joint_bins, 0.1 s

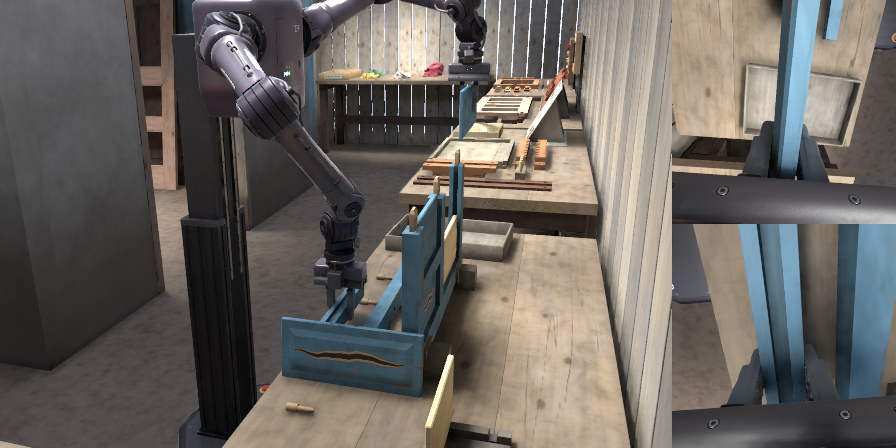R joints 62 47 -120 97 -40 -24 44, 326 -232 58, 0 0 -100, 100 0 0, 32. L joints 131 45 -138 90 -74 27 36, 526 336 449, 0 0 -100, -100 1 0, 18. Torso joints 874. Base. Camera 747 -1507 692, -30 90 -30, 95 31 -3

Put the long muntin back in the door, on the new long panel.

136 128 132 139 114 127 140 0 128 128 128 128 127 129 128 0 127 128 128 128
